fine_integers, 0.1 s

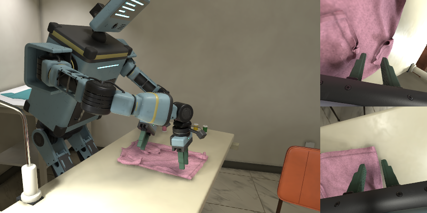R 607 -150 820, 13 1 -99, 0 -100 -1, 34. L 380 -64 810, 0 -63 -78, 0 -78 63, 33. Base. Camera 857 -1044 1303, -36 89 -27, 92 39 5
60727,-15021,82037,-31257,48,-2102,3357,37984,-6398,80996,24629,6,-63,3251,0,0,0

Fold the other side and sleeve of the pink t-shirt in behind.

60878,-15098,81069,-31258,44,-2098,3357,38569,-7188,80148,24624,-492,-237,3251,-1,0,0
